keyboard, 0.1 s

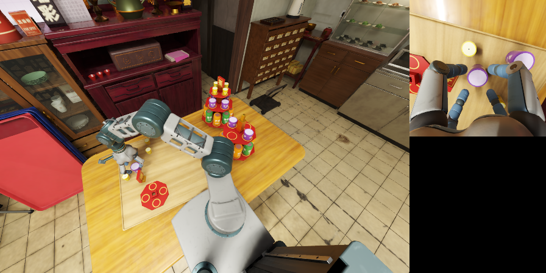R -408 718 377, 0 100 0, 13 0 99, 66, tips 0 -43 157, 42 0 157, 0 42 157, -43 0 157. Base. Camera 1545, 0 78 63, 100 0 0

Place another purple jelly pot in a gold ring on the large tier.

> f2 q1 x1
